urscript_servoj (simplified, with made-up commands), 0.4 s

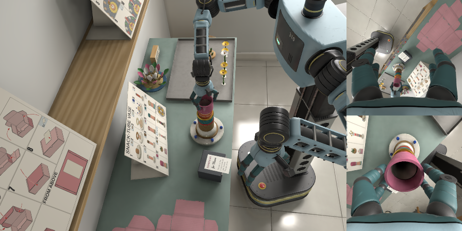R joints 82 26 -102 99 -100 75 57, 432 -56 269, 0 0 -100, -95 -31 0, 67, tips 19 -41 131, 19 42 131, -19 41 131, -19 -41 131. L joints 118 88 -90 109 -80 115 39, 369 430 544, 0 0 -100, 96 28 0, 112, tips 19 66 131, 19 -66 131, -19 -66 131, -19 66 131. Torso joints 904. Base. Camera 589 760 1362, 0 -58 -81, -97 20 -14
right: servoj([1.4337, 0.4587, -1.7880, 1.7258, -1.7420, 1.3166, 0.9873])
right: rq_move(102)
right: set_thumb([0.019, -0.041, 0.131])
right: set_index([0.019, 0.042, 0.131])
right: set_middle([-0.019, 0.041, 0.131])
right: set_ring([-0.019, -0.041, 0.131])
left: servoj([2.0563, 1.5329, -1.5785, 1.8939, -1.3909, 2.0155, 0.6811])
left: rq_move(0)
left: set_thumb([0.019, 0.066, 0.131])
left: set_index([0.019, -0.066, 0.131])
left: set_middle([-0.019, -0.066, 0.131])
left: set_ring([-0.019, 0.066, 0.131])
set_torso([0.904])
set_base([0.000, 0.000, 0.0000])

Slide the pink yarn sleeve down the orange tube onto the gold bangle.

right: servoj([1.3633, 0.4303, -1.8278, 1.6601, -1.8050, 1.2490, 0.9773])
right: rq_move(136)
right: set_thumb([0.019, -0.033, 0.131])
right: set_index([0.019, 0.028, 0.130])
right: set_middle([-0.019, 0.027, 0.130])
right: set_ring([-0.019, -0.027, 0.130])
set_base([0.000, 0.000, -0.0002])
